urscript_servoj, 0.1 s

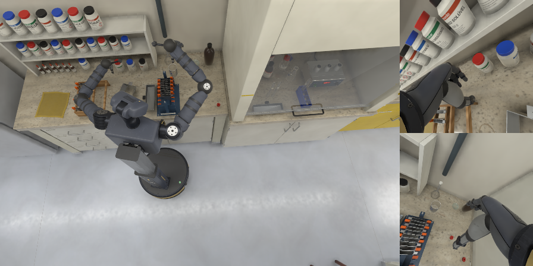R joints 107 28 -69 85 -109 98 -128, 600 -119 478, 0 0 -100, 100 0 0, 96, tips 15 -12 123, 21 106 124, 4 106 125, -13 107 122, -28 104 102. L joints 50 56 -43 91 35 -84 53, 605 445 173, -4 9 -100, -84 -54 -1, 27, tips 15 -17 124, 15 -76 125, 7 -43 74, -10 -40 66, -22 -39 59. Torso joints 838. Base. Camera -382 -475 1690, 35 7 -93, 18 -98 -1
servoj([1.8592, 0.4941, -1.2128, 1.4856, -1.9012, 1.7168, -2.2313]) # right
rq_move(0) # right
set_thumb([0.015, -0.012, 0.123]) # right
set_index([0.021, 0.106, 0.124]) # right
set_middle([0.004, 0.106, 0.125]) # right
set_ring([-0.013, 0.107, 0.122]) # right
set_little([-0.028, 0.104, 0.102]) # right
servoj([0.8722, 0.9740, -0.7535, 1.5837, 0.6072, -1.4612, 0.9309]) # left
rq_move(183) # left
set_thumb([0.015, -0.017, 0.124]) # left
set_index([0.015, -0.076, 0.125]) # left
set_middle([0.007, -0.043, 0.074]) # left
set_ring([-0.010, -0.040, 0.066]) # left
set_little([-0.022, -0.039, 0.059]) # left
set_torso([0.838])
set_base([0.000, 0.000, 0.0000])

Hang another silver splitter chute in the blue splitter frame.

servoj([0.8102, 1.0518, -0.7042, 1.5530, 0.5835, -1.5192, 1.1176]) # left
set_ring([-0.010, -0.040, 0.065]) # left
set_little([-0.021, -0.039, 0.059]) # left
set_base([0.000, 0.000, -0.0001])
